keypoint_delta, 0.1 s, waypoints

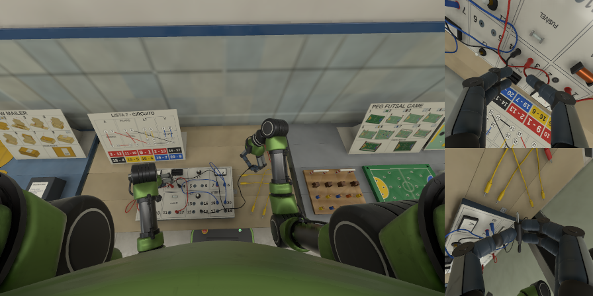R 133 734 285, -3 86 -51, 71 -34 -62, 7, tips 0 -12 128, 12 12 130, -12 11 130. L -261 786 234, 28 91 31, -83 39 -41, 23, tips 0 21 146, 12 -19 146, -12 -19 147. Base. Head 0 62. Camera 905, 0 88 47, 100 0 0

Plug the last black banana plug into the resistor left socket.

R500499499505500498495504506t500504498i500496498m500495497 L555466476511478557490452576t500501500i500499500m500499500 B500499500
